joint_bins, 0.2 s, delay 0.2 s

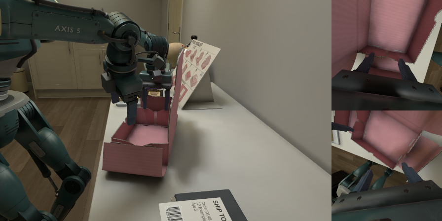R joints 98 39 -103 90 115 -73 1, 480 -124 954, -13 33 -93, 68 -66 -33, 81. L joints 83 23 -91 79 84 -85 -33, 524 95 882, 1 0 -100, -100 -1 -1, 67. Torso joints 381. Base. Camera 667 -641 1179, -13 91 -39, 99 16 3

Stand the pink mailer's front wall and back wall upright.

117 144 132 117 141 138 147 255 128 128 128 128 128 128 128 157 128 128 128 128
